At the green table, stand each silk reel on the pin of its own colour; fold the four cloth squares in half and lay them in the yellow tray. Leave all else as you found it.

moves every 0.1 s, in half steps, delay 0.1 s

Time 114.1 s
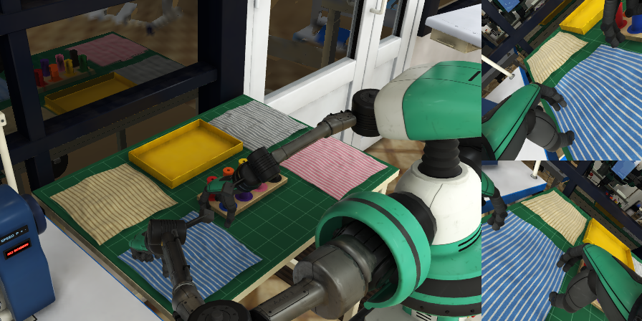C535 R495724509495600494422499562046t514516624i524577625m507577625r490541566l478539560e587666545 L462729474505600504557501418045t514483624i524423626m507422625r490459566l479461559e501666373

R500530498
R502518498
hold
hold
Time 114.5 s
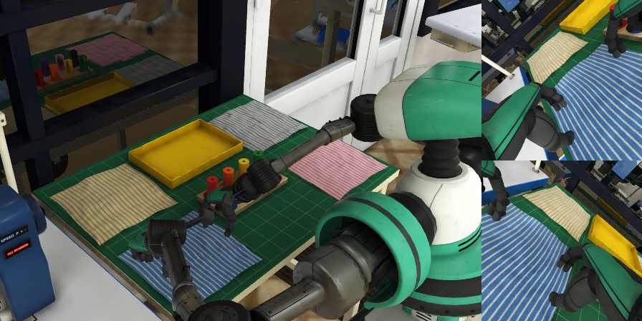C535 R495730509494600495422499562046t514516624i524577625m507577625r490541566l478539560e586669545 L462729474505600504557501418045t514483624i524423626m507422625r490459566l479461559e501666373

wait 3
R500498500
hold
R500498500
hold
hold
R500504500 L500504500
R500508500 L500510500
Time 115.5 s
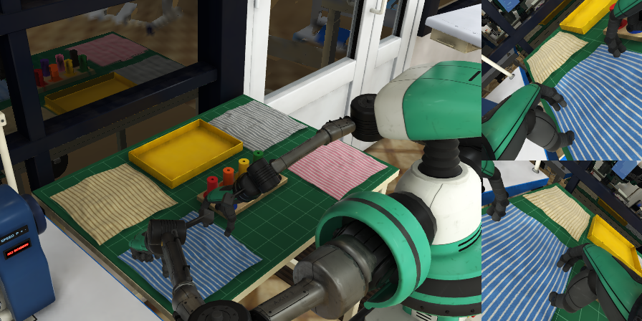C535 R495730509494600494422499562046t514516624i524577625m507577625r490541566l478539560e587669545 L462729474505600504557501418045t514483624i524423626m507422625r490459566l479461559e501666373

R500516500498498500500 L500516500
R500520500 L500520500
R502522500 L500522500
R502518500 L502520500
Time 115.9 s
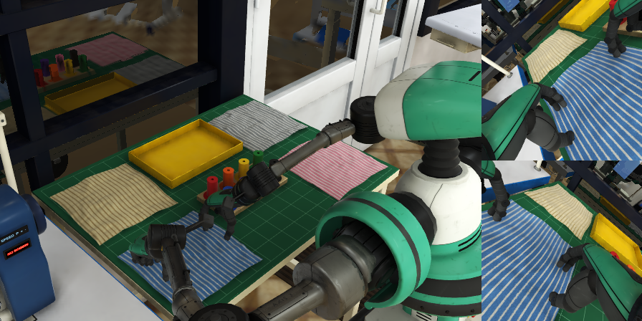C535 R494733509494600494421499561046t514516624i524577625m507577625r490541566l478539560e587671545 L462733474505600504557501418045t514483624i524423626m507422625r490459566l479461559e501668373

R500514500 L502514500
R500510500 L500510500
R502506498 L500506500
R502504500 L500504500500502502500
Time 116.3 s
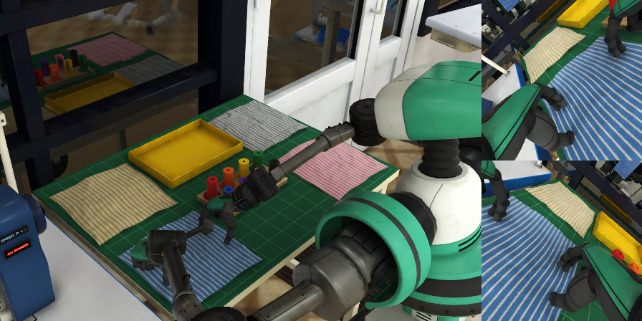C535 R495736509494600494421499561046t514516624i524577625m507577625r490541566l478539560e587672545 L462736474505600504557501418045t514483624i524423626m507422625r490459566l479461559e501670374

R500504500 L500504500
R500506500 L500504500500500500500
L500504500
Rm500501500 Lt501501500
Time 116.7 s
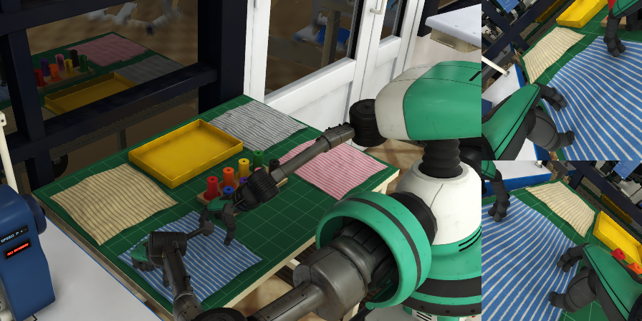C535 R495737509494600494421499561046t514516624i524577625m507576625r490541566l478539560e587673544 L462737474504600504557501418045t514483624i524423626m506422625r490459566l479461559e501671374

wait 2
Rt501503500i500498500m500498501 Lt501497500i500503500m500502500
Rt501505500i500495500m500496500 Lt501495500i500505500m500504500
Li500505500m500504500
Rt500504500i500496500m500495500 Li500505500m500504500
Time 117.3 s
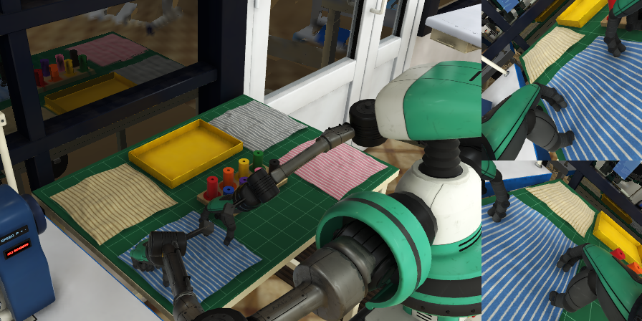C535 R495737509494600494421499561042t515518624i524575625m507576625r490541566l478539560e587673544 L462737474504600504557501418043t514483624i524426626m506424625r490459566l479461559e501671374

Rt500504500i500496500 Lt501495500i500505500m500504500
Ri500496500m499500500 Li500505500m500505500
Rt500504500i500496500 Lt501498500i500506500m500505500
Rt500504500i500496500 Lt501499500i500506500m500505500
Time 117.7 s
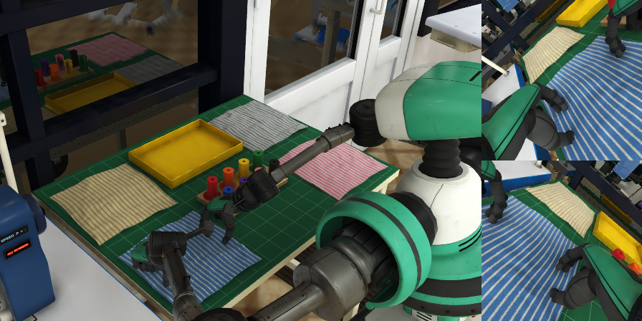C535 R494737509494600494421499561035t515523624i524570625m507575625r490541566l478539560e587673544 L462737474504600504557501418037t514482625i524432626m507428625r490459566l479461559e501671374

Ri500496500 Li500506500m500505500
Rt500504500i500496500m500500501 Li500506500m500506500
Rt500504500i500496500 Li500506500m500506500
Rt500504500i500496500 Li500506500m500506500
